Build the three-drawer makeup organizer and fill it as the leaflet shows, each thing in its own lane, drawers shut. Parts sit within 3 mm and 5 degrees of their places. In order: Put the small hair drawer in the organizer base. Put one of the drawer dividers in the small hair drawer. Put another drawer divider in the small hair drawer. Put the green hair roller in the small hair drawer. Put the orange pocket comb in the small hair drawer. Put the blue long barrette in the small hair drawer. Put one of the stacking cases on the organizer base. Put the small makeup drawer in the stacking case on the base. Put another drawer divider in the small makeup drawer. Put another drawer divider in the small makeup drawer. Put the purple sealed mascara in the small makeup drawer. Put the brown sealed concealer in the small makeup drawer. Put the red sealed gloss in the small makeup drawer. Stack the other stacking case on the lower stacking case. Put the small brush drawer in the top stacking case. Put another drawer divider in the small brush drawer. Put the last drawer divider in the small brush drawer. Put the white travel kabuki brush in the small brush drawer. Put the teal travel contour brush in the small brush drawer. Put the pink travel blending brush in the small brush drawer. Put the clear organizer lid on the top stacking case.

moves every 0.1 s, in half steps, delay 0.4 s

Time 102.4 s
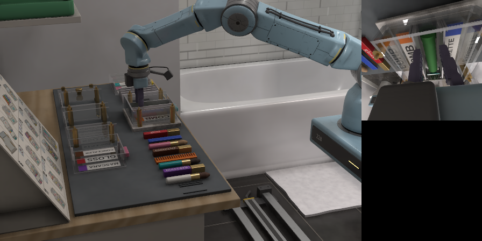C523 R459646635500600502470498595027e532572610

R510462459501500496500
R514470432502500491500
R521478412504500489500
R523486405504502489500
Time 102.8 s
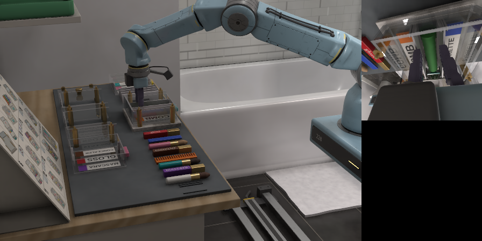C523 R459645635500600502470498595027e532571610

R524494399503502487500
R524500399503500487500
R524504397504500489500
R522506401504500489500
